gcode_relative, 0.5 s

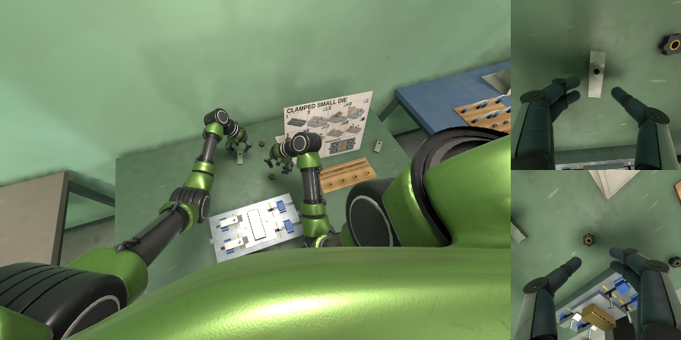R 416 -204 130, 0 0 -100, -56 -83 0, 40, tips 0 -30 146, 12 27 146, -12 28 147. L 583 -61 70, -1 1 -100, -21 -98 0, 45, tips 0 31 146, 12 -30 147, -12 -30 147. Base. Camera 93 -17 855, 42 -11 -90, -25 -97 0

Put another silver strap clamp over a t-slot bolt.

T1 G91 G1 X0.4 Y0.9 Z-0.6 A0.0 B0.0 C0.0 S40.7
T2 G91 G1 X0.1 Y0.1 Z-0.9 A-0.1 B-0.1 C0.2 S45.0
